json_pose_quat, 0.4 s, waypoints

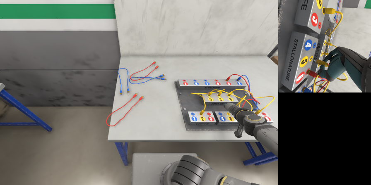R 377 -336 87, 37 -69 -63, 87 50 -4, 3, tips 15 27 90, 15 48 92, 5 37 53. Base. Head 0 50. Camera 16 158 652, 64 0 -77, 0 -100 0
{"arm": {"position": [0.377, -0.336, 0.087], "rotation": [0.365, 0.445, 0.785, -0.230], "gripper": 0.003, "thumb": [0.015, 0.027, 0.090], "index": [0.015, 0.048, 0.092], "middle": [0.005, 0.037, 0.053]}, "base": [0.000, 0.000, 0.000], "head": [0.001, 0.873]}

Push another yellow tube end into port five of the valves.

{"arm": {"position": [0.377, -0.336, 0.082], "rotation": [0.363, 0.445, 0.786, -0.230], "gripper": 0.000, "thumb": [0.016, 0.032, 0.088], "index": [0.017, 0.043, 0.089]}}
